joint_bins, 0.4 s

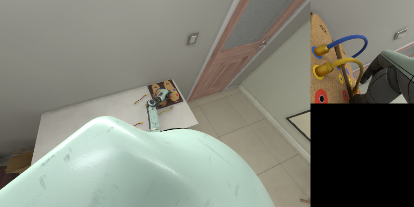R joints -51 10 72 -76 -52 59, 589 337 880, 61 -30 -73, 78 37 51, 16, tips 19 31 149, 20 81 150, 8 53 90, -13 48 79. Torso joints 758. Base. Head 43 60. Camera 80 46 1721, 37 34 -87, 68 -74 0

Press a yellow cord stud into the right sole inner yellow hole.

130 132 118 123 131 135 35 128 128 128 128 128 128 128 128 128 128 128 128 128 128 128 128 128 128
